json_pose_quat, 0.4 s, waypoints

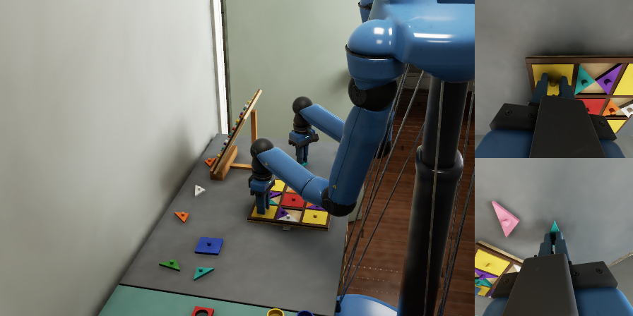R 333 -355 837, 0 0 -100, -64 -77 0, 10. L 409 -10 831, 0 0 -100, -19 -98 0, 25. Base. Camera 60 1460 1858, 25 -84 -48, -97 -26 -4
{"right": {"position": [0.333, -0.355, 0.837], "rotation": [0.002, -0.941, 0.339, 0.002], "gripper": 0.010}, "left": {"position": [0.409, -0.010, 0.831], "rotation": [0.001, -0.996, 0.094, -0.002], "gripper": 0.025}, "base": [0.000, 0.000, 0.000]}

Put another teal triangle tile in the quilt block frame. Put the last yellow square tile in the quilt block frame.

{"right": {"position": [0.335, -0.332, 0.854], "rotation": [-0.001, -0.933, 0.359, -0.001], "gripper": 0.000}, "left": {"position": [0.410, -0.009, 0.842], "rotation": [0.002, -0.996, 0.095, -0.002], "gripper": 0.018}}
